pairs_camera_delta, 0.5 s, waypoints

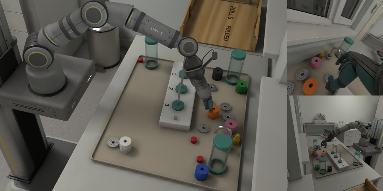R 226 31 1190, 34 61 72, 8 74 -67, 24, tips 13 14 93, 13 65 94, 5 37 62. Base. Camera 969, 0 -71 -70

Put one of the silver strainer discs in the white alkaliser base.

position x=-6 y=+71 z=+39 rotation rx=-3.8 ry=+19.8 rz=+14.7 grip=+6 thumb thumb_x=+0 thumb_y=-5 thumb_z=-2 index index_x=+0 index_y=+5 index_z=-3 middle middle_x=+0 middle_y=-1 middle_z=+0 | base forward=+1 left=-1 turn_left=+0.0
